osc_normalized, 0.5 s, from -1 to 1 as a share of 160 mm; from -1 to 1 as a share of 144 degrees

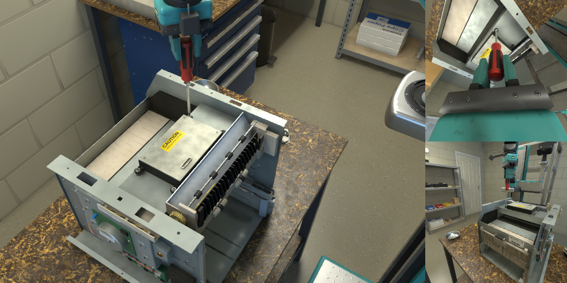R 683 148 499, 0 0 -100, -61 -79 0, 27. Camera 278 664 941, 38 -57 -73, -83 -55 0

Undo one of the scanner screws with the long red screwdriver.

[0.015, 0.000, -0.005, -0.001, 0.001, -0.421, 0.64]
